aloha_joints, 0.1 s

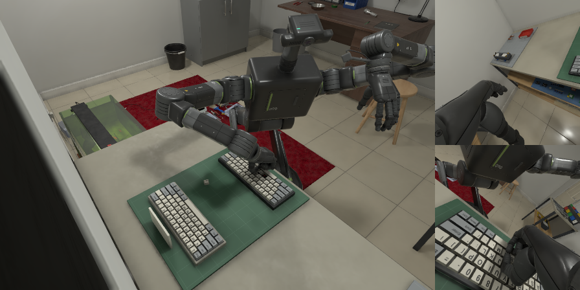R joints 128 54 -111 106 139 -74 -80, 440 -172 31, 0 1 -100, -52 86 1, 0, tips 18 37 106, 19 53 107, 6 43 74, -10 40 66, -21 39 59. L joints 146 47 -82 116 95 -98 70, 457 173 244, 0 0 -100, -100 0 0, 96, tips 15 12 123, 21 -106 124, 4 -106 125, -13 -107 122, -28 -104 102. Torso joints 118. Base. Camera 1112 -401 754, -75 9 -65, 13 99 -2
[2.544, 0.823, -1.439, 2.032, 1.663, -1.710, 1.213, 1.00, 0.015, 0.012, 0.123, 0.021, -0.106, 0.124, 0.004, -0.106, 0.125, -0.013, -0.107, 0.122, -0.028, -0.104, 0.102, 2.235, 0.944, -1.931, 1.842, 2.420, -1.298, -1.394, 0.00, 0.018, 0.037, 0.106, 0.019, 0.053, 0.107, 0.006, 0.043, 0.074, -0.010, 0.040, 0.066, -0.021, 0.039, 0.059, 0.118, 0.000, 0.000, 0.000]

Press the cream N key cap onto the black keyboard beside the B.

[2.543, 0.818, -1.440, 2.027, 1.661, -1.710, 1.212, 1.00, 0.015, 0.012, 0.123, 0.021, -0.106, 0.124, 0.004, -0.106, 0.125, -0.013, -0.107, 0.122, -0.028, -0.104, 0.102, 2.218, 0.943, -1.940, 1.838, 2.409, -1.288, -1.406, 0.00, 0.018, 0.039, 0.106, 0.020, 0.052, 0.108, 0.006, 0.043, 0.073, -0.010, 0.040, 0.066, -0.021, 0.039, 0.059, 0.117, 0.000, 0.000, 0.000]
